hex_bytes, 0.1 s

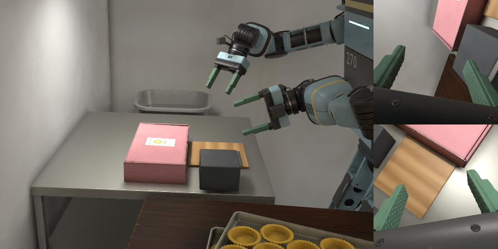R 120 378 1388, -45 79 -42, -68 0 73, 80. L 170 393 1126, -93 36 2, 36 93 -2, 78. Base. Camera 580, 1 35 94, 100 -3 0

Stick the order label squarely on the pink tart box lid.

80080080080080080046780080080080080080049771E803802
